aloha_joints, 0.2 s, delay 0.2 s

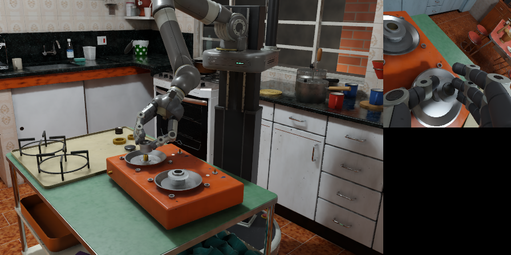R joints 31 63 41 113 38 -55 25, 752 13 154, 79 -7 -61, 24 -88 41, 22, tips 0 -27 175, 30 18 176, 0 19 176, -30 28 179. Torso joints 942. Base. Camera 1651 640 545, -84 -44 -31, -47 88 1
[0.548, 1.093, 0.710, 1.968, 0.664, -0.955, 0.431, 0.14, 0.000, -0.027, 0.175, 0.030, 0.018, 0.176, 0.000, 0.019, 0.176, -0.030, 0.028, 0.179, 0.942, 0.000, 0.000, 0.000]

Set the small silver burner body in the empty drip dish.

[0.547, 1.096, 0.705, 1.962, 0.664, -0.945, 0.425, 0.05, 0.000, -0.018, 0.172, 0.030, 0.018, 0.176, 0.000, 0.017, 0.176, -0.030, 0.015, 0.175, 0.942, 0.000, 0.000, 0.000]
